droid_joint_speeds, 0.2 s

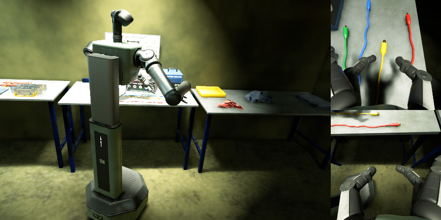R joints -51 45 38 132 -51 -8 139, 376 -345 1003, 60 41 -68, 57 -82 1, 43, tips 0 -31 144, 23 101 131, 0 30 146, -23 100 131. L joints 34 14 -29 73 -58 -32 117, 653 -8 938, 36 -60 -72, -88 -46 -6, 43, tips 0 31 144, 23 -102 129, 0 -29 146, -23 -102 129. Torso joints 865. Base. Camera -1227 -900 1669, 85 34 -41, 40 -92 7

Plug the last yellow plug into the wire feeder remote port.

[0.00, 0.00, 0.00, 0.00, 0.00, 0.00, 0.00, 0.66, 0.000, 0.000, 0.000, 0.000, 0.000, 0.000, 0.000, 0.000, 0.000, 0.000, 0.000, 0.000, 0.30, -0.30, -0.16, -0.96, 0.26, 0.28, -0.47, 0.70, 0.000, -0.004, 0.000, 0.000, -0.007, 0.000, 0.000, 0.004, 0.000, 0.000, -0.007, 0.000, 0.000, 0.000, 0.000, 0.00]
